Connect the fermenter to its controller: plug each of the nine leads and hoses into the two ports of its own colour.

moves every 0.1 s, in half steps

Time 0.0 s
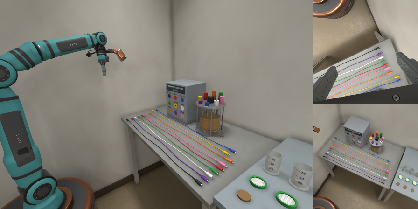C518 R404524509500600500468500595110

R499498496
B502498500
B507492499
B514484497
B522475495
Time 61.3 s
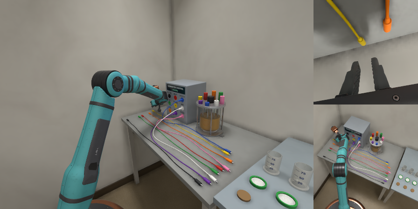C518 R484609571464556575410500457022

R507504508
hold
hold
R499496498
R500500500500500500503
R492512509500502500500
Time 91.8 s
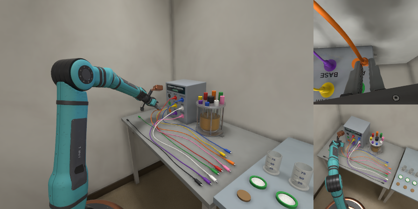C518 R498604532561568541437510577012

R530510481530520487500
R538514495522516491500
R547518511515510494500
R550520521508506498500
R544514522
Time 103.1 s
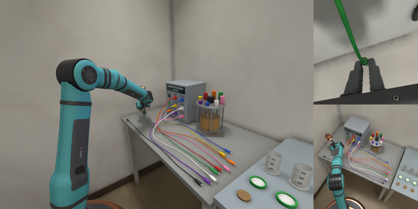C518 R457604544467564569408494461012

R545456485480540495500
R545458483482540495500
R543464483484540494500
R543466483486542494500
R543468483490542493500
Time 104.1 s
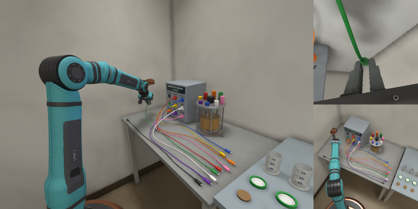C518 R477591537517578561403500526012

R545482483503544489500
R545486483505542488500
R545488483507542488500
R545490483511542486500
R545492483513542488500
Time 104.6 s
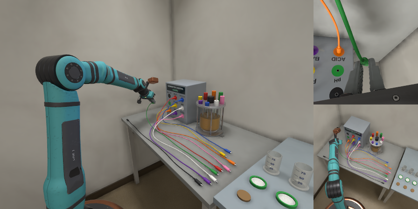C518 R487588534542573554417506556012

R546496480515542487500
R546500480517540489500
R547502482517538489500
R547504488518532491500
R548508494516528491500
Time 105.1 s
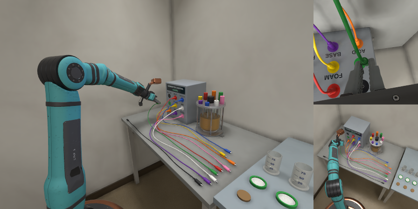C518 R497588530562563548436504577012

R552512506513520494500
R555514515509514495500
R550514523
R542514521
R525506514
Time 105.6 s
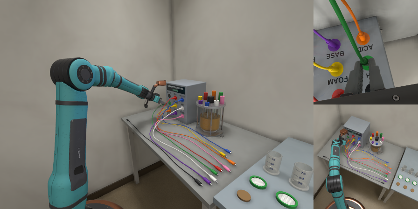C518 R509592533570557544447500584012

hold
hold
hold
hold
R504498501500502500500
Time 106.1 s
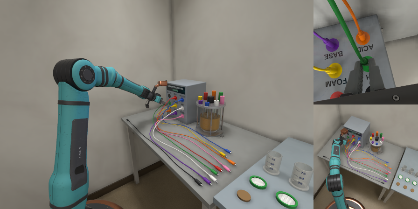C518 R511593534570557544447500584012

R507498504
R512498507
R512496507
R512496507
R512496507
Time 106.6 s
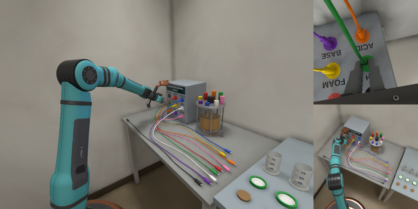C518 R514593536570557543447500585012

R512496507504500501500
R512496507509500503500
R512496507515500508500
R515496508520500511500
R515496508524500512500
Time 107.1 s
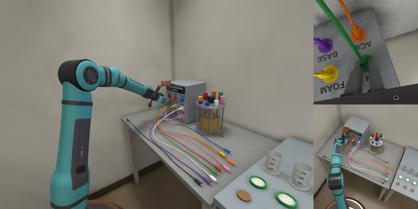C518 R516593538567557548448490585012

R514496506524500512500
R509496503519500507500
hold
hold
hold
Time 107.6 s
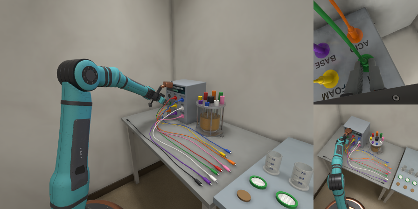C518 R517593538564555553448479583012

R512496507494500493500
R515496510486500487500
R517496509478500481500
R516496512479500479500
R516496512484500482500
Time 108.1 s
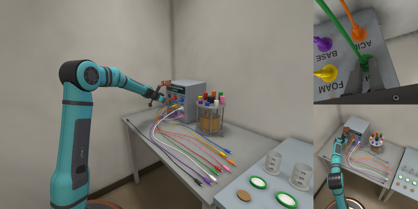C518 R517593538568557545447496585012

R515496510490500488500
R512496507
R507496502
R502496499
R496496495501500498500
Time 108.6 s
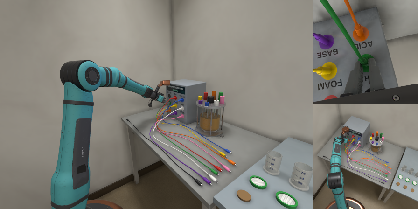C518 R517593538570557543447500585012

R496496495
R496496495500500500500
hold
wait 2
R499496498
R502496499500500500510
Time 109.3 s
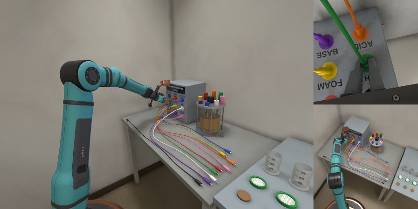C518 R517593538570557544447500585012

hold
hold
hold
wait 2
R486482489
R472468481
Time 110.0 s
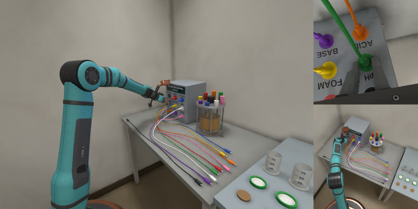C518 R516592537570557544447500585022

R452456472496494501500
R438458472493488504500
R429476477488478508500
R427494484484470509500
R428510488482464509500
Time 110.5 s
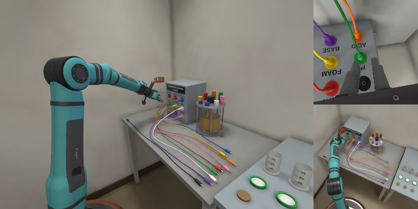C518 R502587533561563548435504576022

R428514490482462509500
R428516490484460511500
R428514490487460512500
R428514490489458512500
R429514492491458511500
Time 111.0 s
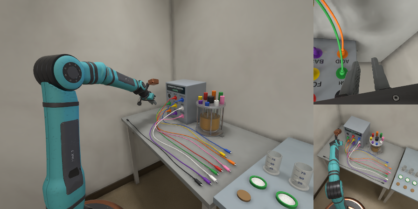C518 R486591531539573556415506552022

R430514489493456510500
R430514489495456512500
R432516489499456511500
R430516489501458510500
R432516489503458510500
